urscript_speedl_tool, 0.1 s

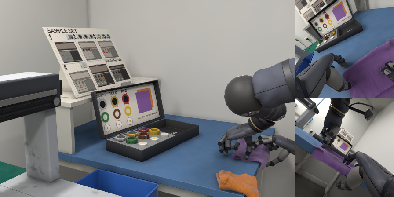R 430 447 1106, -68 64 35, -57 -77 30, 64, tips 15 8 124, 24 86 125, 6 86 125, -10 40 66, -21 39 60. L 313 414 1041, 0 99 15, 88 7 -46, 56, tips 15 -12 124, 23 -83 125, 6 -83 126, -10 -41 66, -22 -39 60. Base. Camera 432, 0 20 98, 100 0 0

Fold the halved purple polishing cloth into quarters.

speedl(in_tool([0.003, -0.014, -0.007, 0.00, 0.00, 0.00]), a=5) # right
rq_move(86) # right
set_thumb([0.000, 0.000, 0.000]) # right
set_index([0.000, 0.000, 0.000]) # right
set_middle([0.000, 0.000, 0.000]) # right
set_ring([0.000, 0.000, 0.000]) # right
set_little([0.000, 0.000, 0.000]) # right
speedl(in_tool([-0.005, 0.013, -0.006, 0.00, 0.00, 0.00]), a=5) # left
rq_move(103) # left
set_thumb([0.000, 0.000, 0.000]) # left
set_index([0.000, 0.000, 0.000]) # left
set_middle([0.000, 0.000, 0.000]) # left
set_ring([0.000, 0.000, 0.000]) # left
set_little([0.000, 0.000, 0.000]) # left
set_base([0.000, 0.000, 0.00])
